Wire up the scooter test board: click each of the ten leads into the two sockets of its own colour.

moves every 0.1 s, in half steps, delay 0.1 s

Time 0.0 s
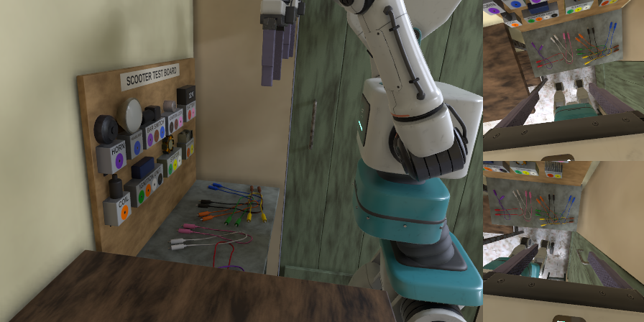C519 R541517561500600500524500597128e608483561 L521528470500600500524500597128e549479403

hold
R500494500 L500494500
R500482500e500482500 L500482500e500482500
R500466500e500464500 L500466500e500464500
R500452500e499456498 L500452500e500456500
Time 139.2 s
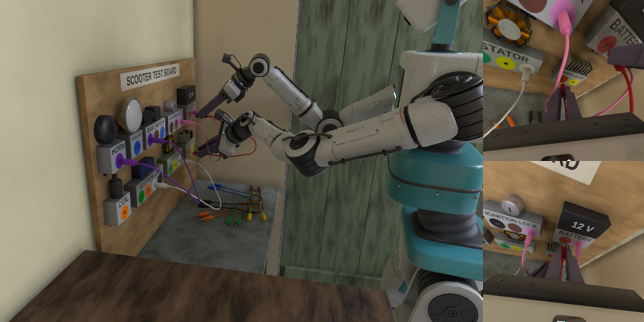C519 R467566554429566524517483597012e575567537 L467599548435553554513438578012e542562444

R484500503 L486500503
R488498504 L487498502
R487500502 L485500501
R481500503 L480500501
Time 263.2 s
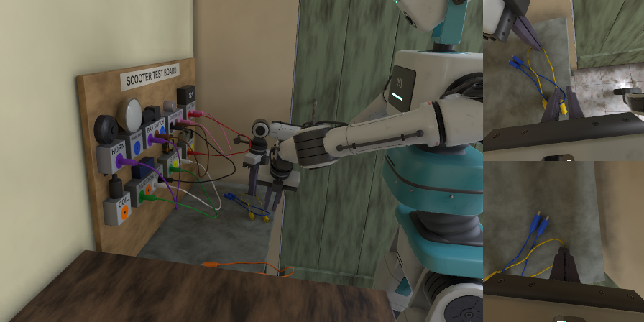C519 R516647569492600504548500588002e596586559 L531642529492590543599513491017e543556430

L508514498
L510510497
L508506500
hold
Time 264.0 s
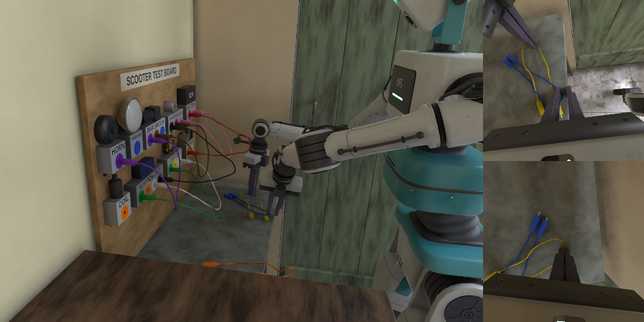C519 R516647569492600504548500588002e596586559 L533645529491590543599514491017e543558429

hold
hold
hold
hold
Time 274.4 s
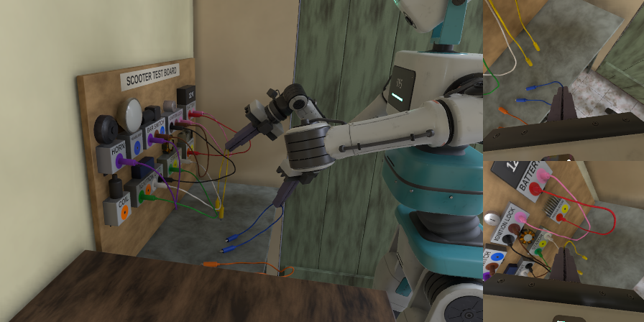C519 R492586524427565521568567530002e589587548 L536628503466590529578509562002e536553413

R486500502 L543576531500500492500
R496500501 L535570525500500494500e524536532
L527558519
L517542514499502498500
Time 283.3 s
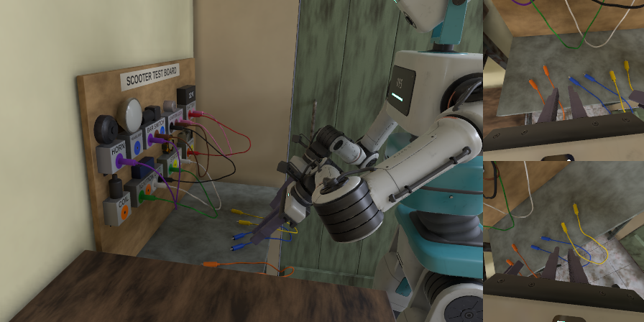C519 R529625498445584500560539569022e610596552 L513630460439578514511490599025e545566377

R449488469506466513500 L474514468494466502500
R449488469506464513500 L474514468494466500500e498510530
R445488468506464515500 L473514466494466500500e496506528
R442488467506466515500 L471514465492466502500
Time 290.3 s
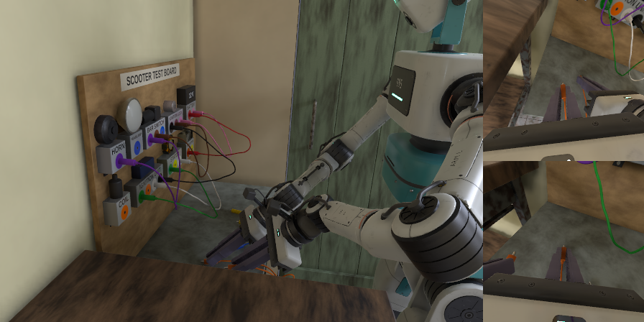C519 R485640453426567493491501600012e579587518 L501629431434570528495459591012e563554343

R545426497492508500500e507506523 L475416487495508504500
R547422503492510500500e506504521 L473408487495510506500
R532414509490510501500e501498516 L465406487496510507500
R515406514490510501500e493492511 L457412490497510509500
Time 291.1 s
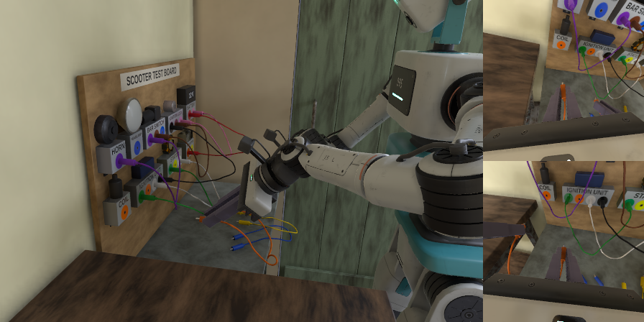C519 R494602457424565493505516599012e576584524 L480597428433567533511466593012e559539341

R417470523490510501500 L403508516494508493500e444488552
R404494520488510501500 L406510515493508492500e444484558
R401506519488510501500 L415508515494506493500e451490558
R403508516490508501500 L427508513497504497500
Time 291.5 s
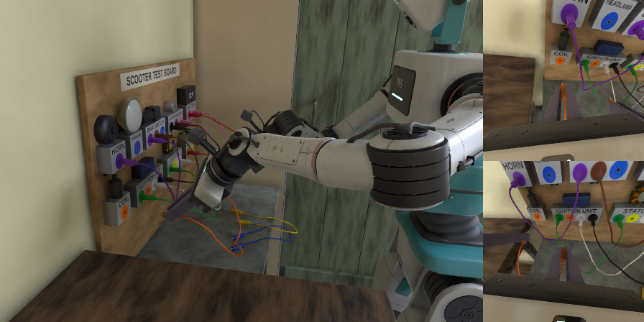C519 R475596462424564494513524596012e570578520 L459598431439572533515470594012e547536354

R411508516492506502500 L445510510
R421508515495504504500 L461506508
R441508511 L480504502498500501500
R461506508
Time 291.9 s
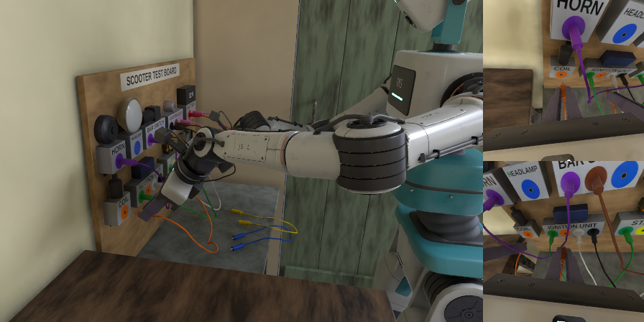C519 R457598465423564494517529594012e565571515 L448599433440572533517470594012e543537361

R480502502500500500500
hold
R498500501
hold
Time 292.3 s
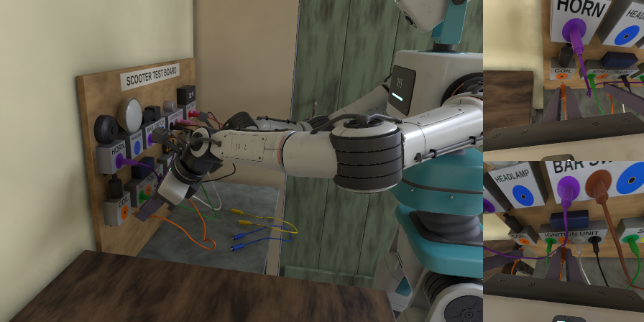C519 R452599466423564494517529594012e564569514 L448599433440573533517471594012e543537361

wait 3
R492502500 L492498502
R483502499 L482496503
R483502499 L483496505
R486500502 L484498503
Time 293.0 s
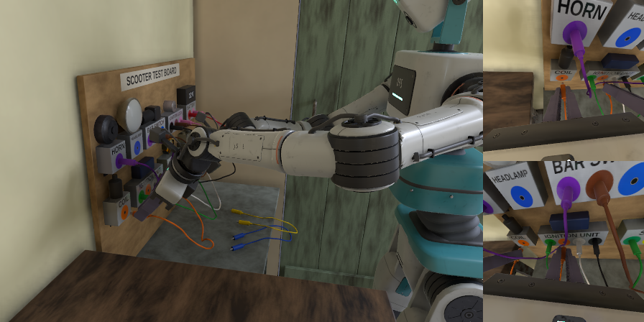C519 R450599466423564494517529594012e563567512 L445599434440573533516471594012e541537363

R487498504 L486500502
R486500502 L487500504
R484500503 L484500503
R480502504 L480500504
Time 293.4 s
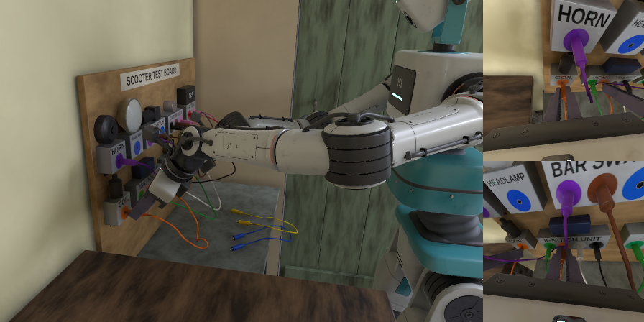C519 R448599466423564494517529594012e562564511 L443599434440573533516471594012e540538365

R474502504 L475500505
R472502504 L473500506
R472502504 L476500505
L476500505
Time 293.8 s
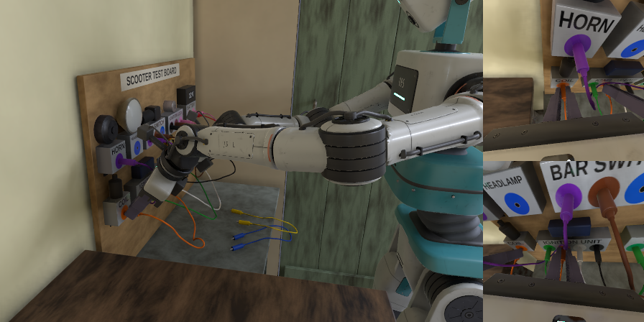C519 R446599466424565494517529594012e561562509 L441599434441574532516472594012e539538368

hold
hold
hold
hold
R486502502 L488500503
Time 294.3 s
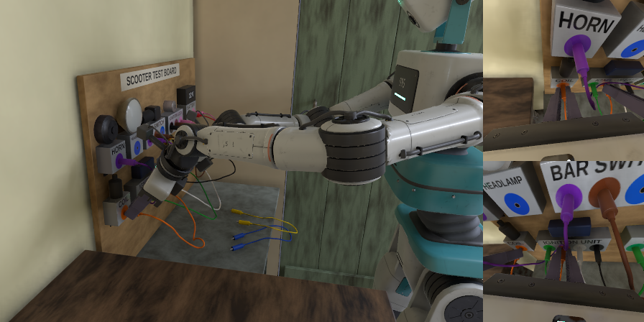C519 R446599466425565494518528594012e560562509 L441599434441574532516472594012e539538368

R498502501 L498500501e506492486
R502502499 L501500502
R500502500501500502514 L501500502501500502514
hold
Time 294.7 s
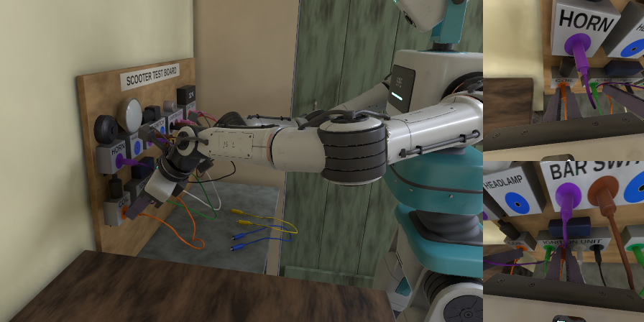C519 R446599466423563494517529594012e561564511 L441599434440573533516471594012e540537366

hold
hold
hold
L499500498
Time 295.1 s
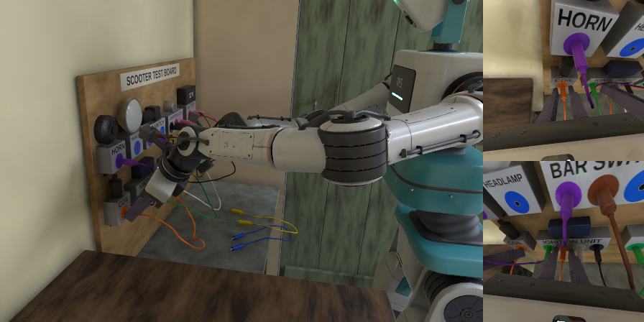C519 R447599466423564494517529594026e562564510 L441599435440573533517471594026e540537366

R502498499 L501498498
R518490497e503510518 L515492495
R536482494 L536482494
R555470490 L555470490
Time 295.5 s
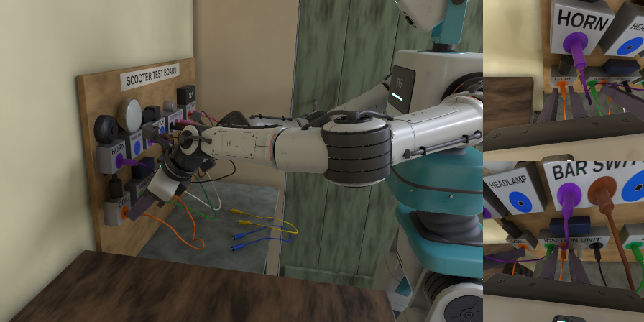C519 R450597466423563494517529594026e562567513 L445597434440573533517471594026e542536362

R573460487 L569460488501500502500
R583450484498498499500 L579454485502500506500
R585446485498496499500 L585450483503500510497e550482435
R591452483498492499500 L589456484501492512500e548486444
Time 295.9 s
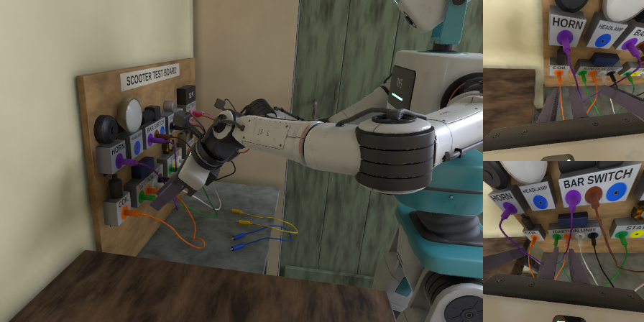C519 R468586462423563492515530594026e566573519 L462587431436569534518471594026e551533349

R599464481495490497500 L593468483497484511500
R600476487494490495500e523528527 L595480484497480509500
R599486498493488496500e525528534 L597494488496478507500
R582498530493486496500 L586518508495476504500
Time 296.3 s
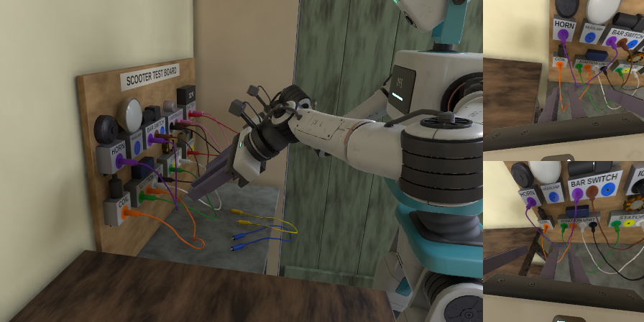C519 R490580460425564483508534594026e572580526 L483582427427564523507474596023e558533342

R557506566493488498500 L569542530494474500500
R531510591495488497500 L544564550494472495500
R513512600494488495500 L526574559493472492500e422544617
R505512603493488496500 L519576563492472488500e431542627
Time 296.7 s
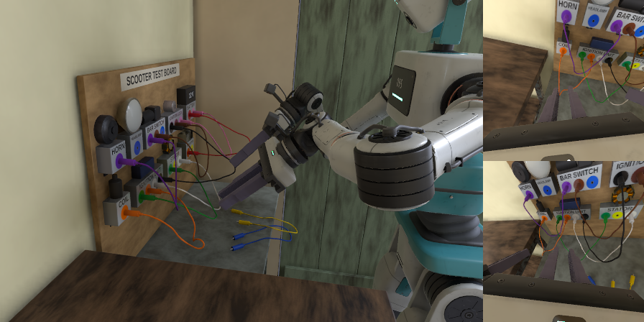C519 R498582478428564473500538592026e582585544 L494594437426567505486478597023e544541359

R507512602493488498500 L517576566491472484500e448546628
R508510596496492499500 L517578566488474481500e465546627
R505508586498494499500 L519576565488476481500e479542625
R503508566 L519576565490476482500e493542619
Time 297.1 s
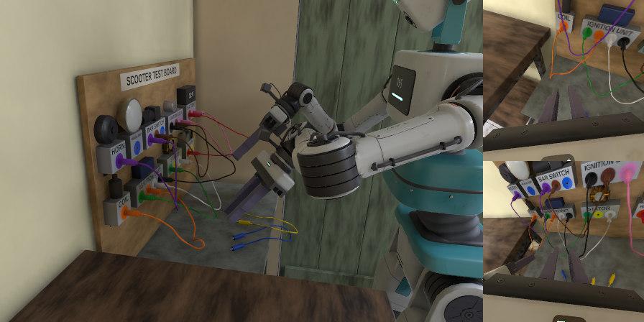C519 R500584499431564465493542590026e595583561 L497611451436575485464489593023e536551387

R503506547 L517574566492476486500e507542615
R501502525 L517574564491478490500e518542611
L517574564492482494500e527540607
L514568561495488497500e531532591
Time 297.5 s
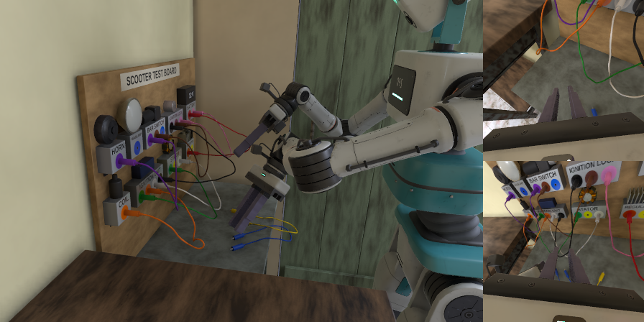C519 R500585505432564465493542590026e598582565 L502628465447579469448499585023e539561413

L512560553498494501500
L508548541
L507534529
L503516516
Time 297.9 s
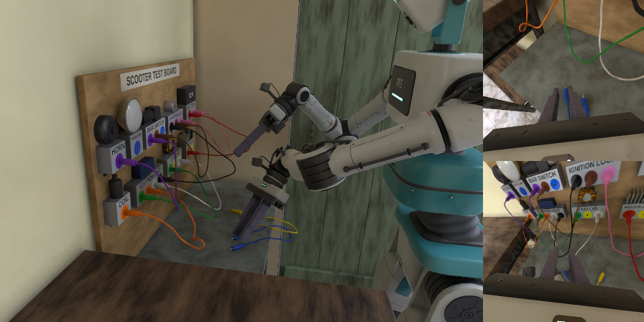C519 R500585505432564465493542590026e598582565 L504639475448578466445501584023e546565426

L499504504502500499500
hold
hold
L500500500
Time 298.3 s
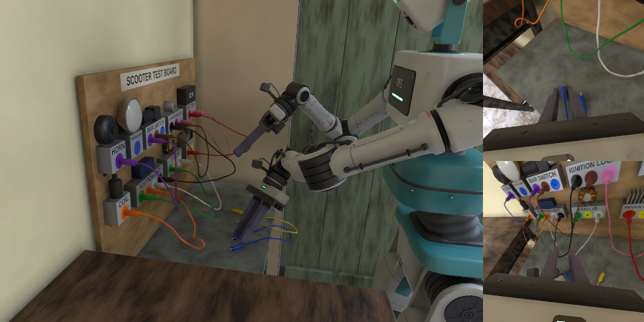C519 R500585505432564465493542590026e598582565 L504639475449579466445500584023e546566426

hold
L500502500
L499508498
L497516497501500498500
L497522497
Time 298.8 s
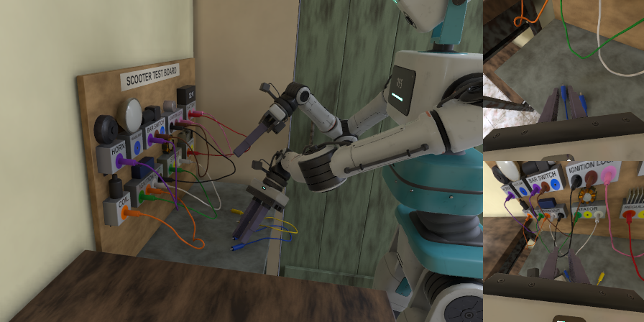C519 R500585505432564465493542590026e598582565 L504641475449579467445500584023e546566426

L498522499
L500520500
L500516500
hold
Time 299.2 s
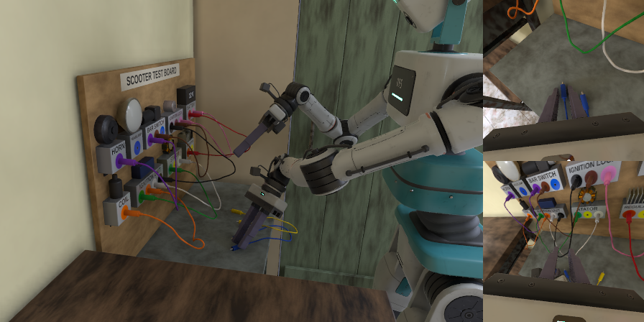C519 R500585505432564465493542590026e598582565 L503645475450580467445500583023e548568427

L500502500
L500500500500500500477
hold
hold
hold
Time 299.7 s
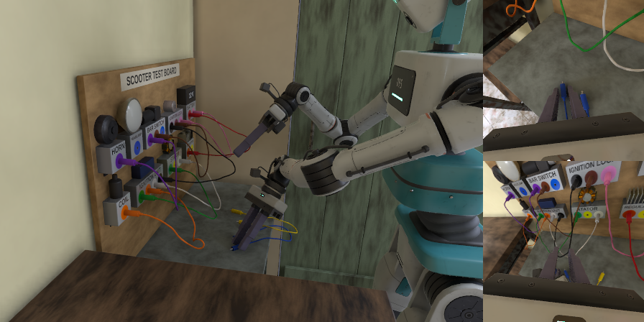C519 R500585505432564465493542590026e598582565 L504646475449580467445500584013e548568427

hold
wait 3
R503520495504496501500 L500494500504506501500
R505542488509490502500 L500488500507512502500
R506562484513482502500 L499484498509518502500
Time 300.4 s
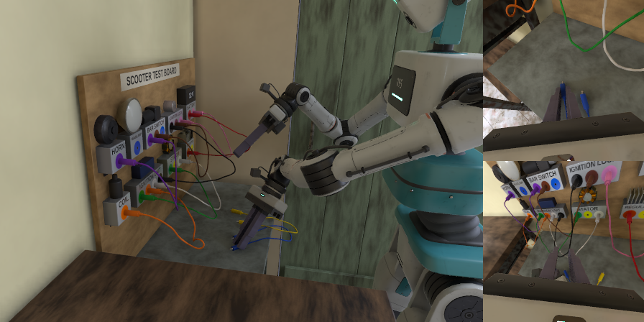C519 R501588504432565465491540591026e600583565 L503645475448580470448498585012e546568423

R507572481516476506500 L501484498513522502500e474486439
R506578479521472506500 L503484495516526504500
R506578477523470506500 L504484493518530503500
R506578477522470504500 L506486492518530503500
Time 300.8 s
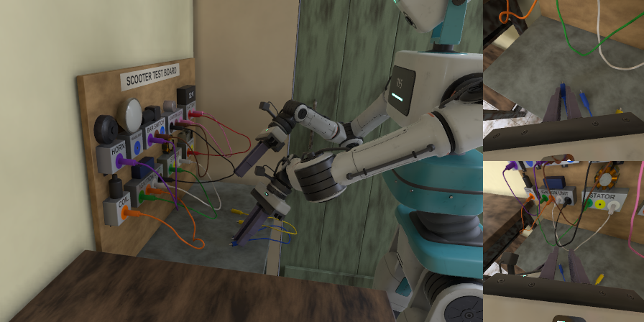C519 R502604500436567462472526592026e603585565 L504641474442581489464487593012e541565407

R508578477520470504500 L506486492518530503500
R508580477521470506500 L506488492518530503500
R508582479523472506500 L508490491518530503500
R508580479520474504500 L509490489518530505500e504482422
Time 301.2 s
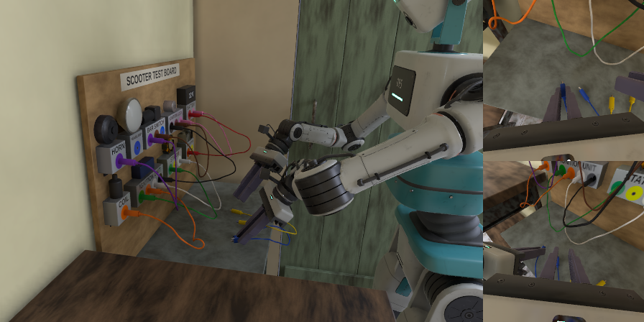C519 R503622495443571459451510587026e603586564 L505638472440579514487474596012e540563389

R506578479518478503500 L509490489518530505500
R506564484511486503500 L509490489518528503500
R505542488 L509492489515524502500
R503522495 L509492487511518501500
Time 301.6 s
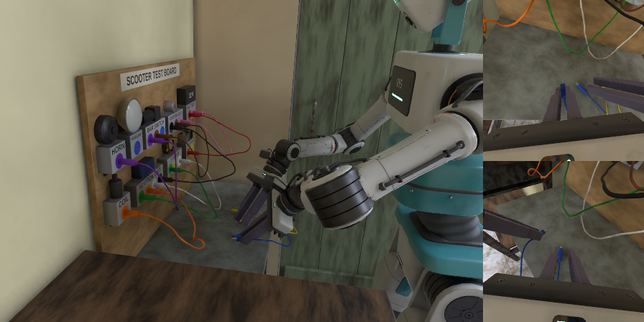C519 R505637491446574460439499579026e603588561 L507635470443573537509461592012e543560373

L509494487504512501500
L506496492502506501500
hold
hold
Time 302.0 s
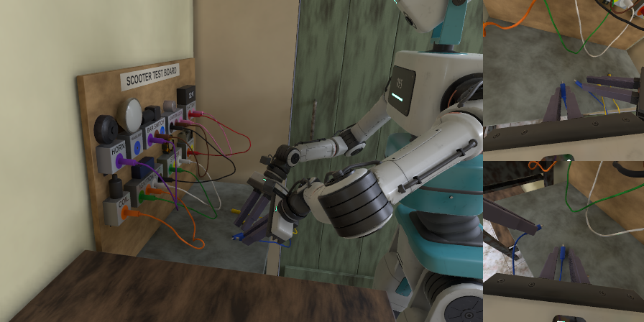C519 R505639490446574460439499579026e603588560 L509634467445571544516458589012e545558368

hold
R494506495500496500500
R489514493500494500500
R489520493500494500500
